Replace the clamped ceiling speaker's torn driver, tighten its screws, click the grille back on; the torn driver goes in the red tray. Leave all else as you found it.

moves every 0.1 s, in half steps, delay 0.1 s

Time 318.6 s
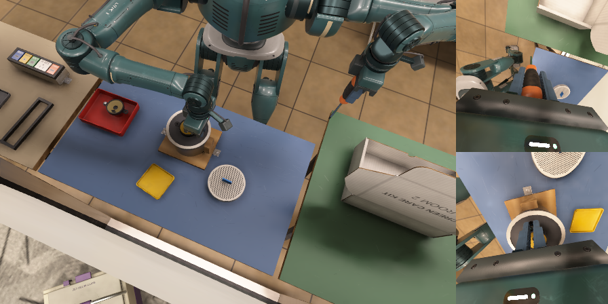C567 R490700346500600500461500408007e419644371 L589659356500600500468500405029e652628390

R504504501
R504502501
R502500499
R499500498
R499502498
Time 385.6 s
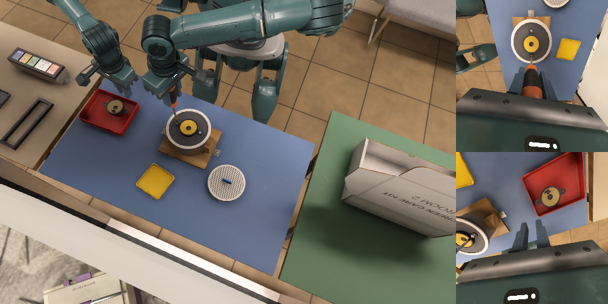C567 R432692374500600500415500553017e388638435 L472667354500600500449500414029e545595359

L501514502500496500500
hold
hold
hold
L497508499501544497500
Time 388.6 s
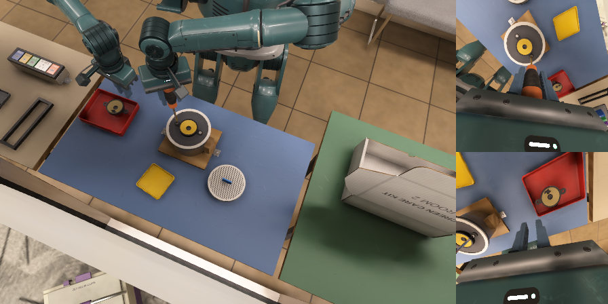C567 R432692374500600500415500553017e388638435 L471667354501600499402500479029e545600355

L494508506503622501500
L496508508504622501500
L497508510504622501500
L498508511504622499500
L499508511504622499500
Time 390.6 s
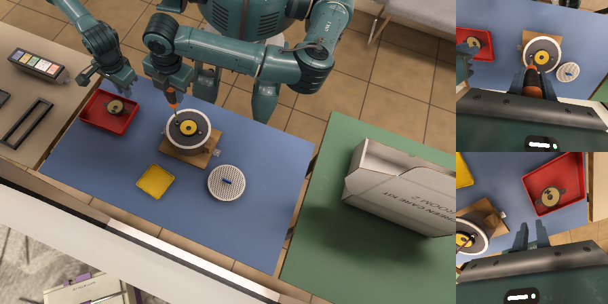C567 R432692374500600500415500553017e388638435 L473666356499600500590501456029e547621345

L495498504500386500500
L492500503500382500500
L494500500500382500500
L494498500500380500500
L494498500500382500500
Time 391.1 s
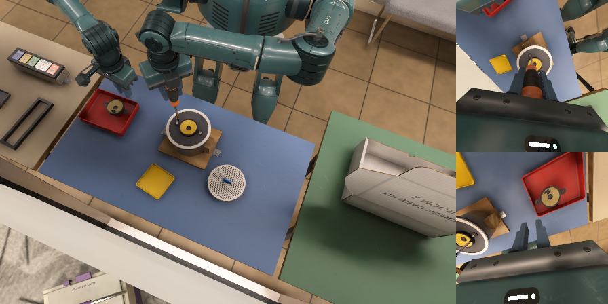C567 R432692374500600500415500553017e388638435 L471666357500600500578500563029e546615347

L493500498500382500500
L494500496500380500500
L496500495498380501500
L496500493497382499500e496472514
L497500492499382498500
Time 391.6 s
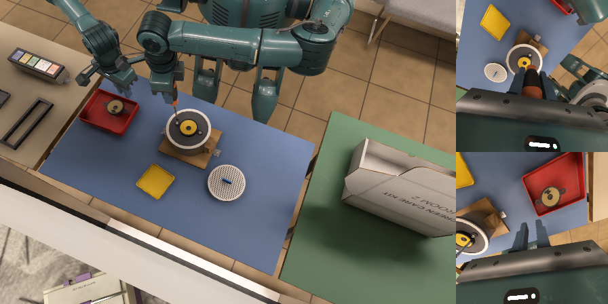C567 R432692374500600500415500553017e388638435 L470666356500600499483501599029e545610350

L497500492500380500500
L502500493500382500500
L503500495500380500500
L504498494500382500500
L504500494500382500500
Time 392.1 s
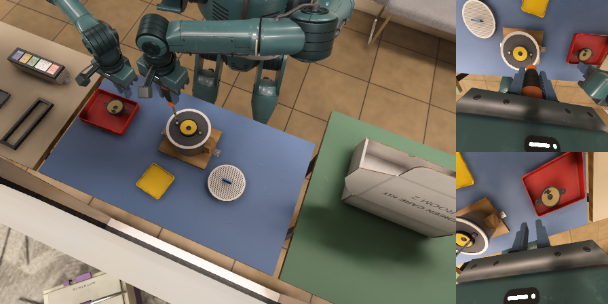C567 R432692374500600500415500553017e388638435 L470666355500600500409500542029e545605352

L507500496500380500500
L506500498499382498500e501468521
L506498500499380498500
L506498500500382500500
L507500502500390500500
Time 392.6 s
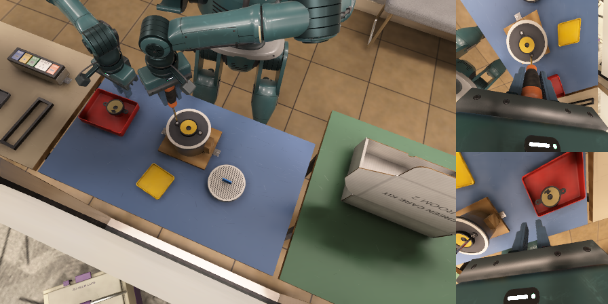C567 R432692374500600500415500553017e388638435 L472666354500600500420500440029e545598356

L504508501500428500500
L501516502
L501514502
hold
hold
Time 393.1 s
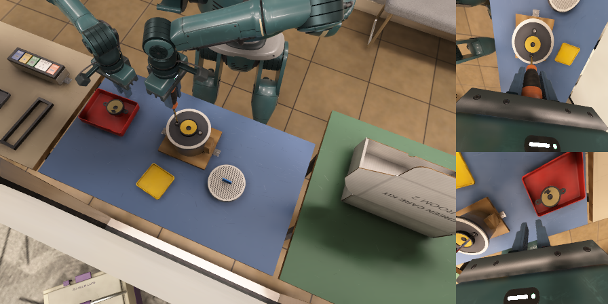C567 R432692374500600500415500553017e388638435 L472668354500600500451500413029e545595359

L497508499499548498500
L495508497499596498500
L493508498502618499500
L494508500502620499500
L492508503502622499500
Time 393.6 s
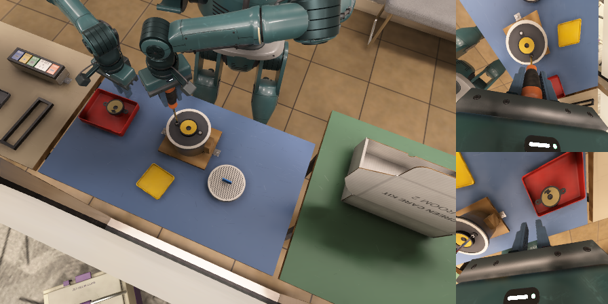C567 R432692374500600500415500553017e388638435 L471668354501600499409500458029e545599356

L493508504503622501500
L494508506503622501500
L496508508503620501500
L497508510504622501500
L497508510504624501500
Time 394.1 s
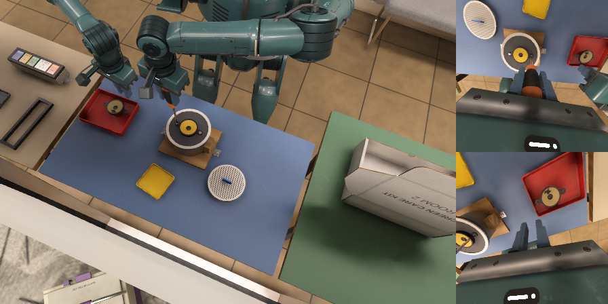C567 R432692374500600500415500553017e388638435 L470668354500600498419501559029e544606352

L499508511504624499500
L502508512504622499500
L504508511506622498500
L505508509506622498500
L507508508506622498500
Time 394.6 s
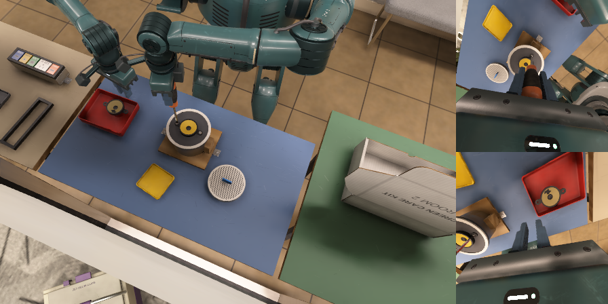C567 R432692374500600500415500553017e388638435 L470668356499600497514503599029e545612349

L509508508505622496500
L508508506505622496500
L510508505505622496500
L511508502505620496500
L511508501505622496500e504520492
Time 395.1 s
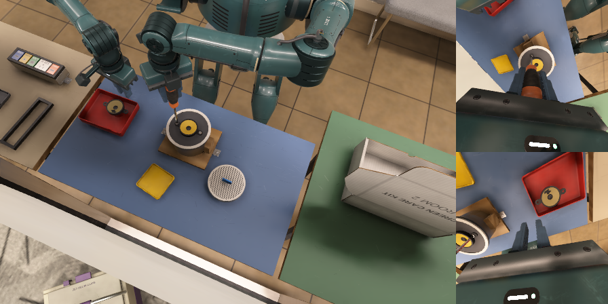C567 R432692374500600500415500553017e388638435 L471668357498600498594503535029e546617347

L510508499504622494500e501516496
L508506499503614495500
L506498500503574495500
L504492501503522495500
L503490503503460497500
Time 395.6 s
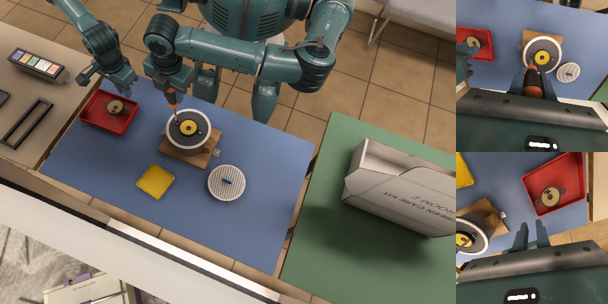C567 R432692374500600500415500553017e388638435 L473667356498600500588501453029e547620345

L500492506501410497500
L495496504499386498500
L492498503500382500500
L494500500500382500500
L493500498498380501500
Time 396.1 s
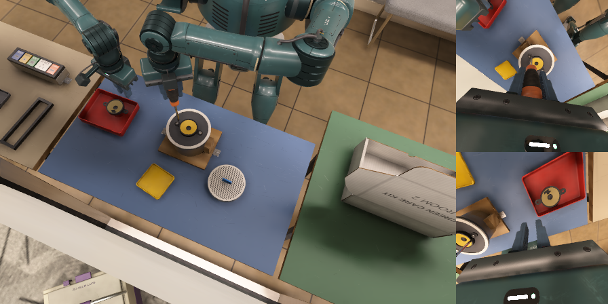C567 R432692374500600500415500553017e388638435 L472666357500600500594500534029e546617347

L493500498500380500500
L493500498500380500500
L495500497500382500500
L496500495498382501500e496474512
L496498495498382501500
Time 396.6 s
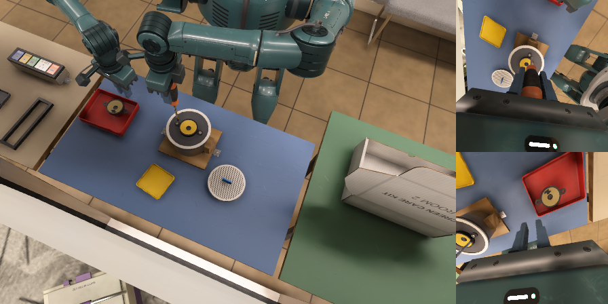C567 R432692374500600500415500553017e388638435 L470666357500600500515500599029e545613349

L497498492500380500500
L499500492500380500500
L501500491500382500500
L503500495500382500500
L503500495500380500500
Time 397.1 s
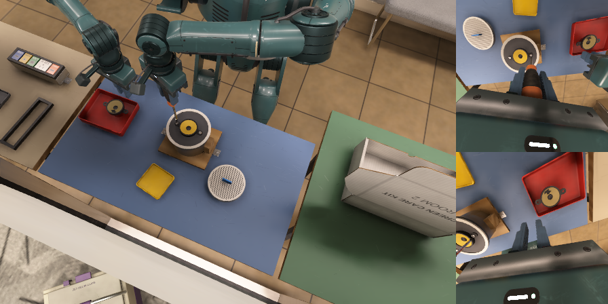C567 R432692374500600500415500553017e388639435 L470666355500600500420500560029e545607352

L505500496499382498500e499470517
L507500496499380498500
L508498497500380500500
L506500500500380500500
L506500500500382500500
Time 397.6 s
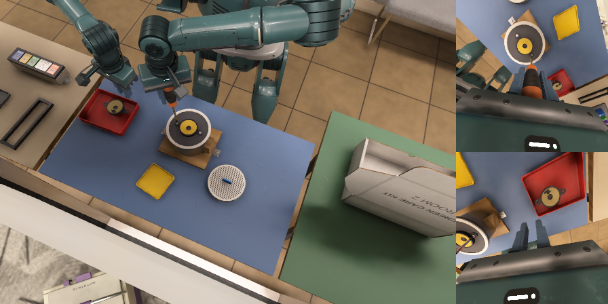C567 R432692374500600500415500553017e388638435 L472666354500600500414500449029e545598356

L506500500500390500500
L504508501500430500500
L503516501500472500500
L501514502
L500508500
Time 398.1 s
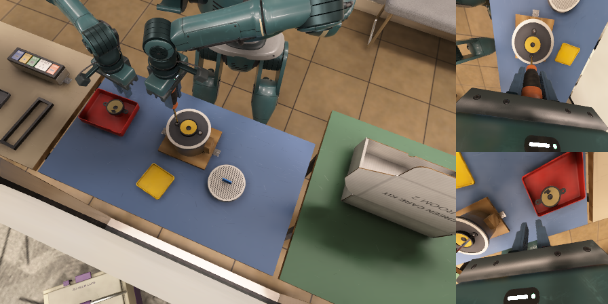C567 R432692374500600500415500553017e388638435 L472668354500600500451500413029e545595359

hold
hold
L497508499500548500500
L496508499500596500500
L494508500502620499500
L492508501502622499500
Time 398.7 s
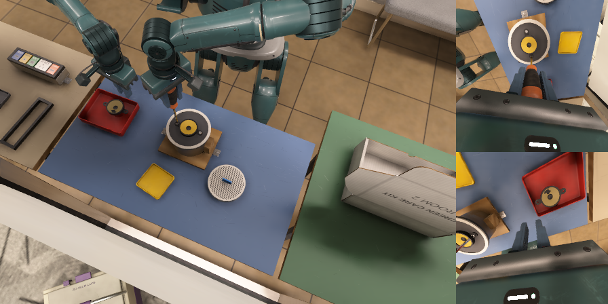C567 R432692374500600500415500553017e388638435 L472668354500600499420500440029e545597357

L493508504502622499500
L494508506503620501500
L494508508503622501500
L494508508504622499500
L495508510504624499500
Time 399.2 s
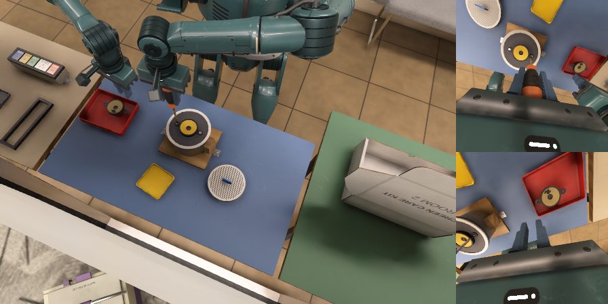C567 R432692374500600500415500553017e388638435 L470668354500600498409501541029e545604353

L498508511506622498500
L501508510506622500500e504524486
L504508511506622500500
L504508511506622498500
L506508511505622496500
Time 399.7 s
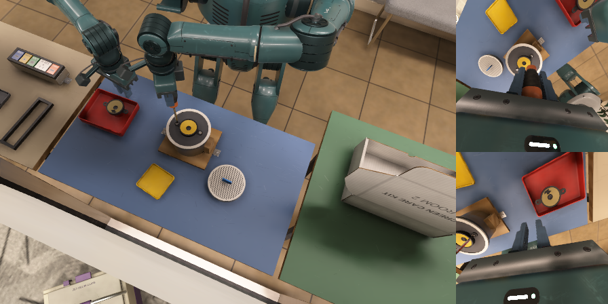C567 R432692374500600500415500553017e388638435 L470668356499600497504503600029e545611349

L508508510505622496500
L509508508505622496500
L510508505505622496500
L510508505505622496500
L511508502505622496500
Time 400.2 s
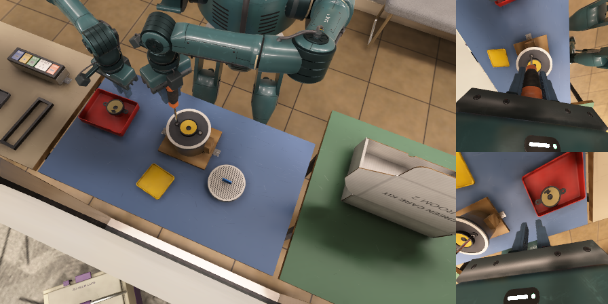C567 R432692374500600500415500553017e388638435 L471668357498600498584503554029e546615347

L511508501504622494500
L510508499503622495500
L509506497503614495500
L508500497503574495500
L504492501503522495500
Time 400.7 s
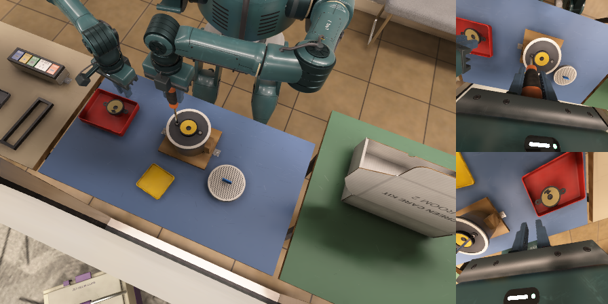C567 R432692374500600500415500553017e388638435 L473668356498600499590502457029e547620345

L501490504503458495500
L500492506501412497500
L495496504500386500500
L494498502500382500500e499474509
L494500500500382500500
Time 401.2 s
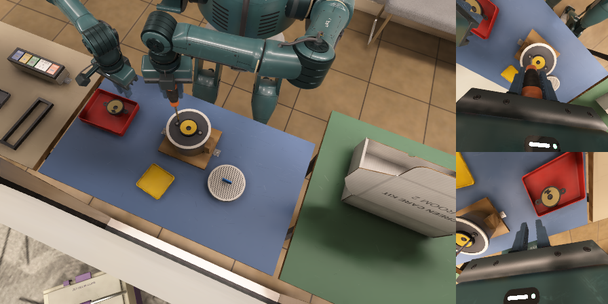C567 R432692374500600500415500553017e388638435 L472666357500600500599500514029e547618346

L494500500498380501500
L493500498500380500500
L493498498500380500500
L494500496500382500500
L494500496500382500500
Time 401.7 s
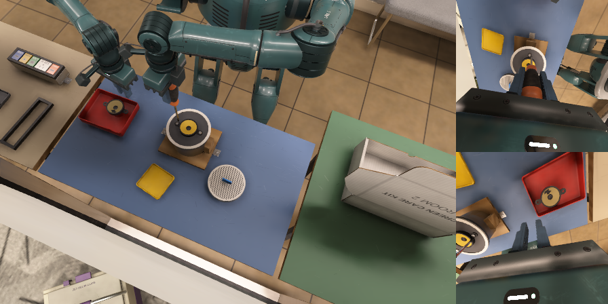C567 R432692374500600500415500553017e388638435 L471666357500600500535500594029e545612349

L497500492500382500500
L497498492498380501500
L500500494499380498500
L500500494500382500500
L502500493500382500500
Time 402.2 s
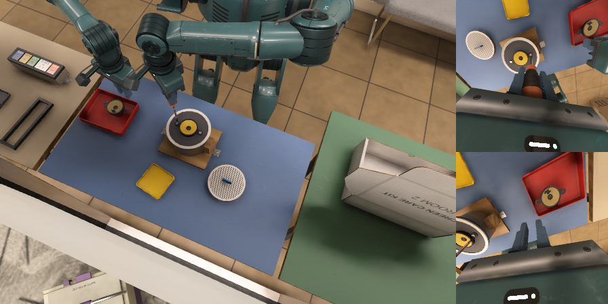C567 R432692374500600500415500553017e388638435 L470667355500600500435500576029e545607351

L504498494500380500500e501468516
L505498496499380498500
L505500496499382498500
L506500498500380500500
L508500499500380500500
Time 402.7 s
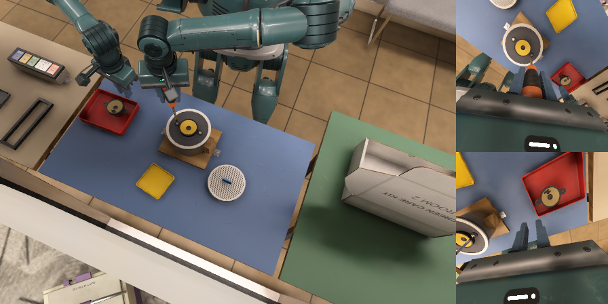C567 R432692374500600500415500553017e388638435 L471667354501600500402500480029e545600355

L508498499500380500500
L506500500500388500500
L504510501500430500500
L503518501500474500500
hold
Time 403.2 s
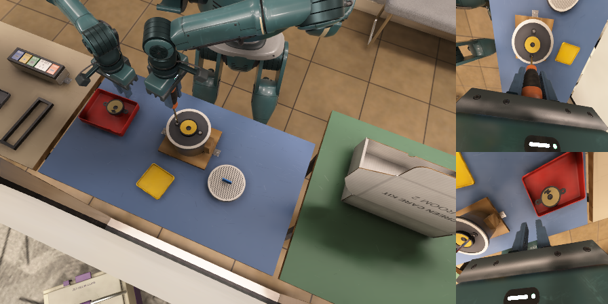C567 R432692374500600500415500553017e388638435 L472668354500600500451500413029e545594360

L500508500
hold
hold
L497508499499548498500
L496508499500596500500
L494508500502620499500
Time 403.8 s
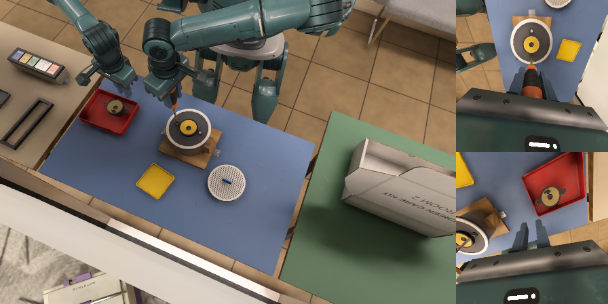C567 R432692374500600500415500553017e388638435 L472668354500600500434500425029e544595359

L494508502502622499500
L493508504502622499500
L493508504502622499500
L494508506504622501500
L496508508504620501500
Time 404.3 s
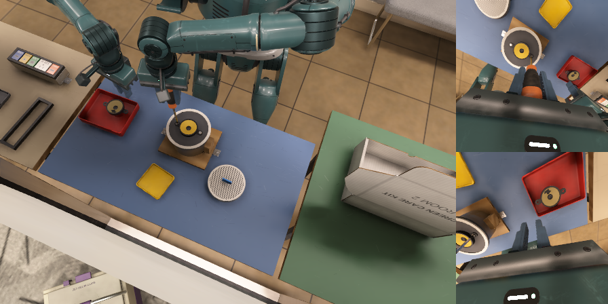C567 R432692374500600500415500553017e388638435 L470668354501600498402501521029e544602354

L497508510504622501500
L498508511504622499500
L500508513504622499500
L502508512506620498500
L506508511506622498500
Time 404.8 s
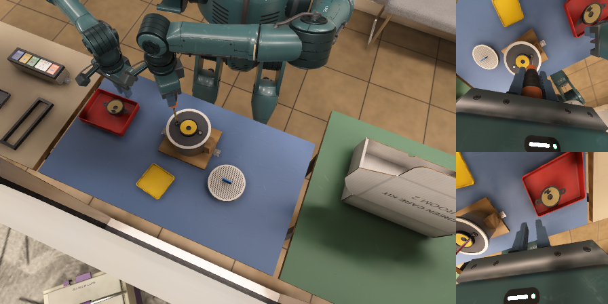C567 R432692374500600500415500553017e388638435 L470668355499600497472503596029e545609351

L508508510506622498500e504522488
L508508510505622496500
L509508508505620496500
L511508507504622494500
L510508505504622494500
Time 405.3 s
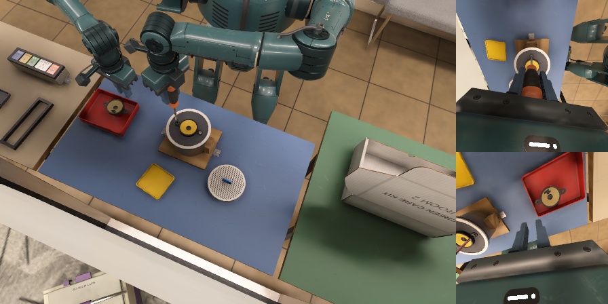C567 R432692374500600500415500553017e388638435 L471668357498600498570503571029e546613348

L511508502504622494500
L511508501504622494500
L510508499504622494500
L509506497503612495500
L508498497503574495500
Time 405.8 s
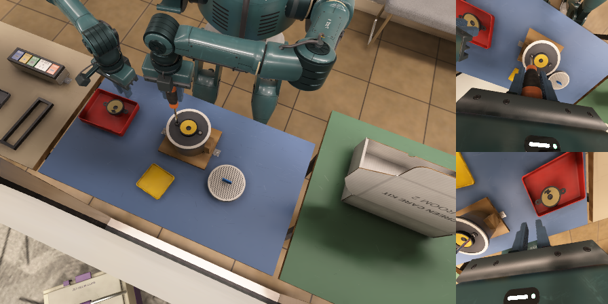C567 R432692374500600500415500553017e388638435 L472668356498600499596502472029e547619346

L506492500503522495500
L503490503503460495500
L500492506501412496500
L493496504500386500500
L492498503500380500500
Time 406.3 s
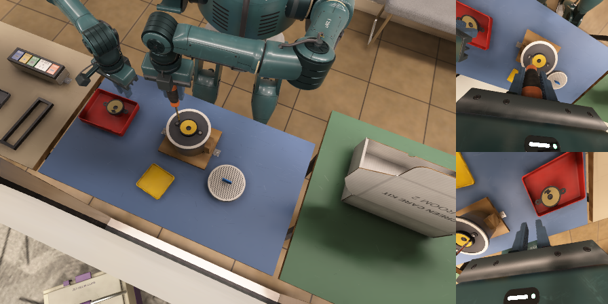C567 R432692374500600500415500553017e388638435 L473667357500600500600500492029e547618346

L494500500500380500500e499476509
L494500500498382501500
L493500498498382501500
L493500498500380500500
L494500496500380500500
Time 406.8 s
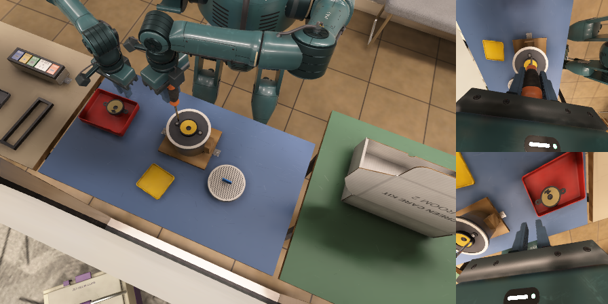C567 R432692374500600500415500553017e388638435 L471667357500600500555500584029e546613348

L496500495500380500500
L498500494500382500500
L497498492498382501500
L499500492500382500500
L500500494500380500500
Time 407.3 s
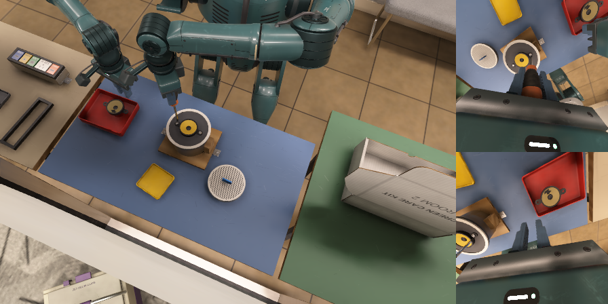C567 R432692374500600500415500553017e388638435 L470667356500600499453500588029e545608351

L502500493500382500500e499470515
L503498495499382498500
L505498496499382498500
L507500496500382500500
L508500497500382500500
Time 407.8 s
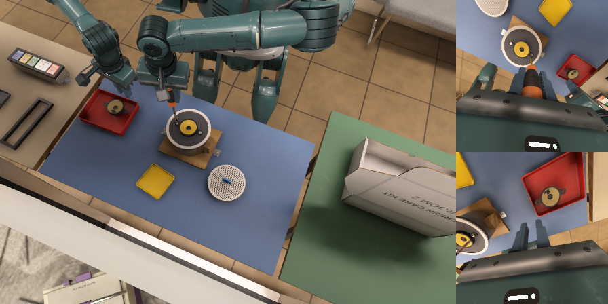C567 R432692374500600500415500553017e388638435 L471667354500600500400500491029e545600355

L508500497500380500500
L506500500499380498500
L505500503500390500500
L505510503500428500500
L503520501500472500500
